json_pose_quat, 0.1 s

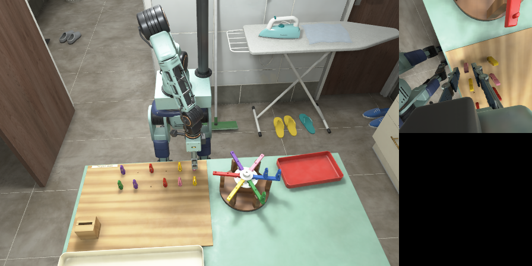R 368 71 73, 1 0 -100, 100 1 1, 38. Base. Camera 1163 82 1131, -67 1 -74, 4 100 -2
{"arm": {"position": [0.368, 0.071, 0.073], "rotation": [0.003, 0.705, 0.709, 0.003], "gripper": 0.038}, "base": [0.000, 0.000, 0.000]}

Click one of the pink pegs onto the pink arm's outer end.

{"arm": {"position": [0.370, 0.070, 0.064], "rotation": [-0.001, 0.705, 0.709, 0.001]}}
